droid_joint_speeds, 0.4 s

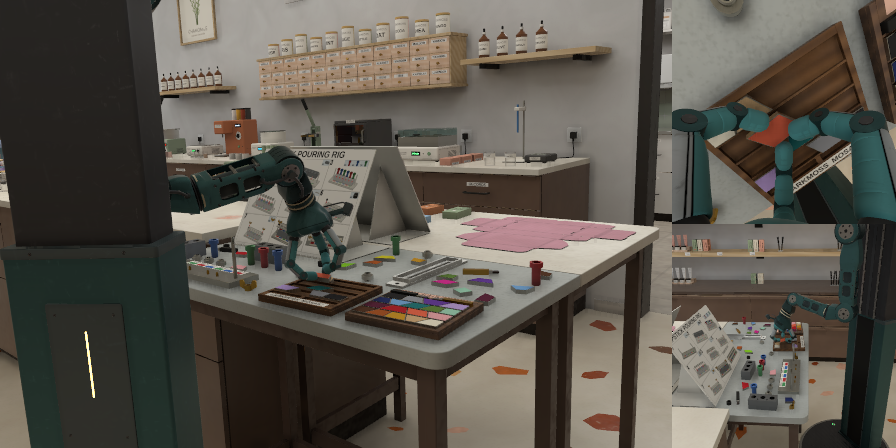R joints 60 -8 110 20 -74 115, 241 -281 35, -15 -26 -95, -99 4 14, 24, tips 0 -25 137, 12 7 132, -20 11 137. Torso joints 811. Base. Camera -947 -469 362, 97 13 -18, 13 -99 -5

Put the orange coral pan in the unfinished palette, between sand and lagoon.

[-0.01, -0.02, 0.01, -0.02, 0.02, 0.00, 0.94, 0.000, 0.000, 0.000, 0.000, 0.000, 0.000, 0.000, 0.000, 0.000, 0.000, 0.000, 0.000, 0.000]
